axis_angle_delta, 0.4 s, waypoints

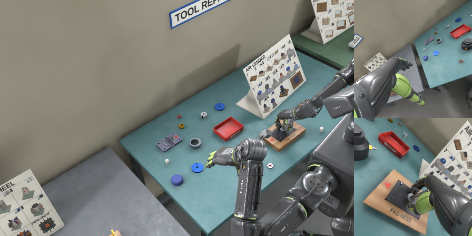R 402 -245 910, 0 -2 -100, 99 -10 0, 28, tips 15 25 124, 24 68 126, 7 68 125, -10 40 66, -21 39 59. L 291 341 1248, 0 0 -100, -100 0 0, 96, tips 15 12 123, 21 -106 124, 4 -106 125, -13 -107 122, -28 -104 102. Base. Camera -196 959 2266, 55 -47 -69, -72 -69 -10

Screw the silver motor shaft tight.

right position: 0.0 0.0 0.0; rotation: 0.13 -0.02 -0.99 1.2; gripper: 0.8; thumb: 0.0 0.2 0.0; index: 0.0 -0.7 0.0; middle: 0.0 -0.6 0.0; ring: 0.0 0.0 0.0; little: 0.0 0.0 0.0
left position: 0.0 0.0 0.0
base: 0.0 0.0 0.0
